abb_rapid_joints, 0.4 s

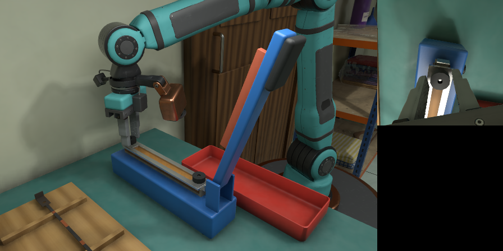R joints 11 8 98 0 73 -134, 721 -126 106, 0 0 -100, -84 -54 -1, 34. Camera 990 464 442, -54 -72 -43, -80 61 0
MoveAbsJ [10.9,8.1,98.0,0.3,73.5,-133.6], vmax, fine, tool0;
g_MoveTo 34.3;

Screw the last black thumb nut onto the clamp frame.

MoveAbsJ [10.9,8.3,97.9,0.2,73.8,-157.5], vmax, fine, tool0;
g_MoveTo 20.3;
